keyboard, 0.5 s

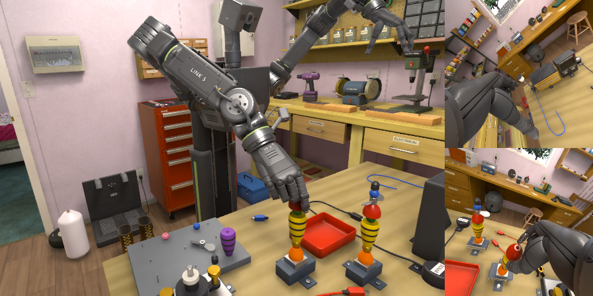R 125 251 442, 33 94 8, 24 -1 -97, 26, tips 12 12 105, 12 66 105, 6 36 58, -8 34 51, -18 34 45. L 473 -7 818, 0 100 0, -66 0 75, 81, tips 13 10 103, 18 -89 104, 3 -90 105, -11 -90 102, -24 -88 86. Base. Camera 419, -2 31 95, 100 5 0

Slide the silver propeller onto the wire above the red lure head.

R> a38 r6 w1 e2 middle 0 0 1 ring 0 0 2 little 0 -1 2
